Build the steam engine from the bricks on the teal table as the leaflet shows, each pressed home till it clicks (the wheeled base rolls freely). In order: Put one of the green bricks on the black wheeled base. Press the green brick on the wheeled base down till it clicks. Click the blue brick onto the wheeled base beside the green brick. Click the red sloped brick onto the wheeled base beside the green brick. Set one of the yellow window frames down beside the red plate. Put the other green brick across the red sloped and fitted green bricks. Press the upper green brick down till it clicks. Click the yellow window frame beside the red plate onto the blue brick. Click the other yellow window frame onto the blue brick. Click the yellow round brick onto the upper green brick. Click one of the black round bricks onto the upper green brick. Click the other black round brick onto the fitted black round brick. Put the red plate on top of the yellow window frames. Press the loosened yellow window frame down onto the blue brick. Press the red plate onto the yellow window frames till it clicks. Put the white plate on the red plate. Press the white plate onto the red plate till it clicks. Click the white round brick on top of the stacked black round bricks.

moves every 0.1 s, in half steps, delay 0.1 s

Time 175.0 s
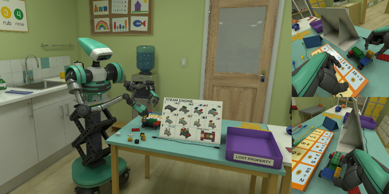C513 R496637675521590539589499455025t515519624i515574625m506544565r490541557l478541552e385621646 L512629715471590468424499565030t515484624i515422625m507457574r490460566l479461560e464606816

R430458434499526502500i500501500m500500505l501498504 L484506393498498499500
R422468427499522502500m500501503r500500502l501499503 L485506394
R419478425499520502500r500500502l500500502 L485506391497498501500
R419482425499518502500m500500501r500500502l500500502 L485506391497498501500
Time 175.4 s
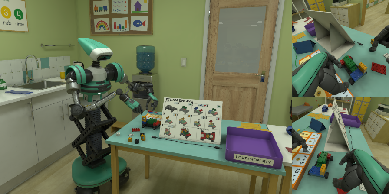C513 R482628661528590534579499438027t515518624i515576625m506544573r490540563l479538557e371620638 L509631691472590468424499565030t515484624i515422625m507457574r490460566l479461560e477612797

R420484423502518501500m500500501r500500502e419486469 L485506391498498499500
R420486423502516501500r500500502l500500501 L485506391498498499500
R420490423499516502500 L483506390
R423492421499516502500 L482506392498498499500
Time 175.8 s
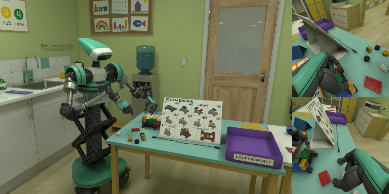C513 R467625647531590531571499430027t515518624i515576625m506544574r490540565l479538559e358618634 L506632671471590467423499564030t515484624i515422625m507457574r490460566l479461560e479617781

R429494415499516502500 L484508393
R437496410499516502500 L486508392498498499500
R437498410499516502500e426460487 L485510391
R432500414499518502500 L485512391498498499500
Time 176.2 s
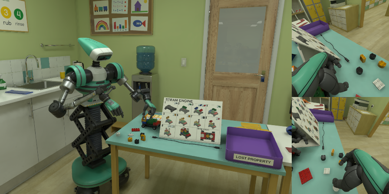C513 R451623627534590526562500421027t515518624i515576625m506544574r490540566l478539559e337611630 L503634646472590466423499563030t515484624i515422625m507457574r490460566l479461560e478618754

R427500418499518502500 L484514393
R421502424500518500500 L483516395497498501500e493468413
R417504428500518500500 L486522401497496501500e492464422
R413506438499518502500 L489526415
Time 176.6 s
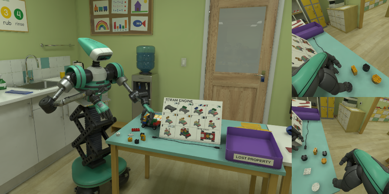C513 R438624611537590522552500415027t515518624i515576625m506544574r490540566l478539559e325604631 L499637626471589466422499563030t515484624i515422625m507457574r490460566l479461560e476614740

R417506456499518502500 L491532444
R426506473499516502500 L496532472
R454504487 L500522493
R483502497501504503500
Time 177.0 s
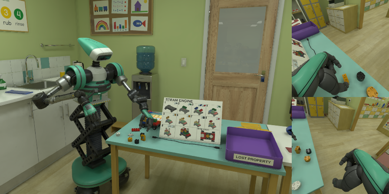C513 R421625601539590518542500409027t515518624i515576625m506544574r490540566l478539559e311599638 L498643614472589465421500562030t515484624i515422625m507457574r490460566l479461560e473610729

L500502500
R500500500
hold
L500502500
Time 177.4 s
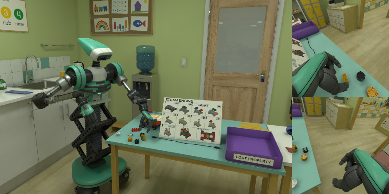C513 R419625601538591517540500408027t515518624i515576625m506544574r490540566l478539559e310600640 L498645614472589464421500562030t515484624i515422625m507457574r490460566l479461560e473610729

L497516498
L496532495
L496540495
L498538499
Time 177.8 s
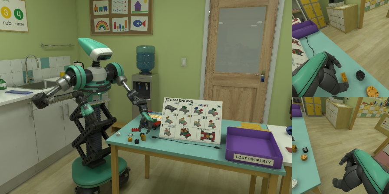C513 R419625601538591517540500408027t515518624i515576625m506544574r490540566l478539559e310600640 L497648613472589464421500562030t515484624i515422625m507457574r490460566l479461560e472611729

L499530502
L499522502
L500512500
hold
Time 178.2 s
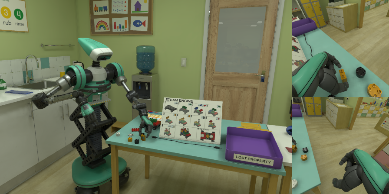C513 R419625601538591517540500408027t515518624i515576625m506544574r490540566l478539559e310600640 L497654613472589464421500562030t515484624i515422625m507457574r490460566l479461560e470612728

hold
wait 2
Lt500497500i500503500
Lt500491500i500508500
Lt500488500i500512500
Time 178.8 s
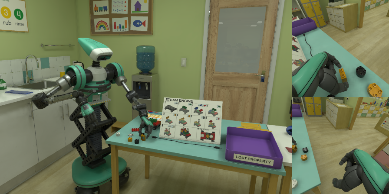C513 R419625601538591517540500408027t515518624i515576625m506544574r490540566l478539559e310600640 L497655613472589464421500562029t515484624i515423625m507457574r490460566l479461560e470612728

Lt500489500i500511500
Lt500496499i500504499l500500499
Lt501490497i502510497m500500498r500500497l500500498
Lt502483495i503517495m500500497l500500497
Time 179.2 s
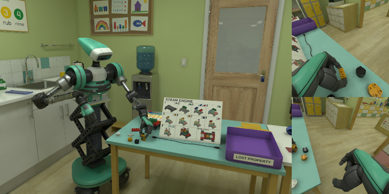C513 R419625601538591517540500408027t515518624i515576625m506544574r490540566l478539559e310600640 L497655613472589464421500562016t515475625i515432626m507457574r490460566l479461560e470612728

Lt501482495i502518495m500500497r500500497l501500497
Lt501481495i502519494m500500497r500500497
Lm500500497r500500497l501499498
Lm500500497r500500497l500500498
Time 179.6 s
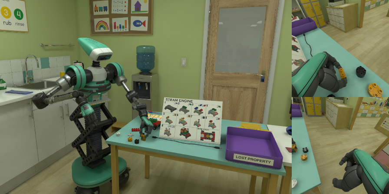C513 R419625601538591517540501408027t515518624i515576625m506544574r490540566l478539559e310600640 L497655613472589464421500562014t515474624i515433625m507457570r490460562l479461556e470612728

Lm500500497r500500497l500500498
hold
L500494500m500500497r500499497l500499498
L500474500
L501450503499498502500
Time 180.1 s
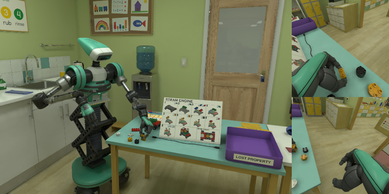C513 R419625601538591517540501408027t515518624i515576625m506544574r490540566l478539559e310600640 L497655613472589464421500562014t515474624i515433625m507457566r490460558l479460553e470612728

L501426514497496501500m500499498r499499499l500499499
L502416532498494499500e525498528
L504426560500494500500e538504554
L505444586500492500500m500499499r500498499l500499499e538512578
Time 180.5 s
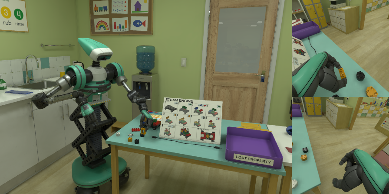C513 R419625601538591517540501408027t515518624i515576625m506544574r490540566l478539559e310600640 L497641616473589463420501559015t515474624i515433625m507456563r490458557l478459552e473612732

L504462604502492501500
L507466608502494501500
L506474610502496501500
L506476610499496502500
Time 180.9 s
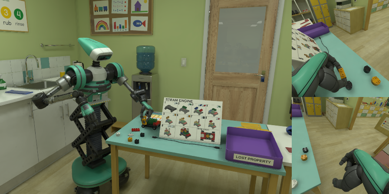C513 R419625601538591517540501408027t515518624i515576625m506544574r490540566l478539559e310600640 L499631635476589461416501555015t515474624i515433625m507455562r490457556l478458551e479615749

L507478611499496502500
L509480612502494501500
L507484611502494501500
L507488611502494501500e500478611
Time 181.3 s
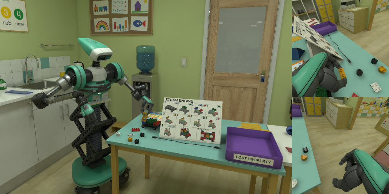C513 R419625601538591517540501408027t515518624i515576625m506544574r490540566l478539559e310600640 L501626658477589459414501551015t515474624i515433625m507455562r490457556l478458551e481616769

L509496612502494501500
L507506608500492500500
L504534581499492502500
L501556549500494500500
